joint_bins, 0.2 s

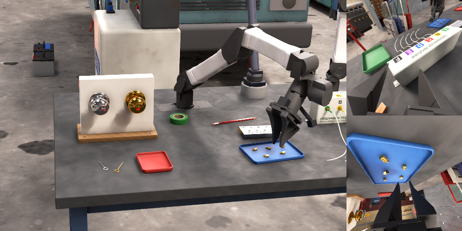R joints 28 53 48 82 130 93, 514 -145 867, 27 -59 -76, 90 44 -2, 25. L joints -66 -1 144 56 23 43, 274 364 933, 79 -49 -37, -61 -68 -41, 75. Camera 1931 -910 1603, -88 27 -39, 28 96 3

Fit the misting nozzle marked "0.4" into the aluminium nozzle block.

141 131 128 128 145 132 83 128 128 128 128 128 128 255
